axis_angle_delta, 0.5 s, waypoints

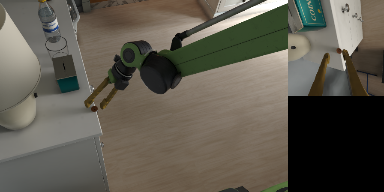R 598 483 898, 0 57 -82, 0 -82 -57, 45. Camera 58 525 1722, 52 -21 -83, -31 -95 5

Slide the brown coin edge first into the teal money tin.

position: 0.1 -1.3 -1.3; rotation: 1.00 0.00 -0.01 20.6
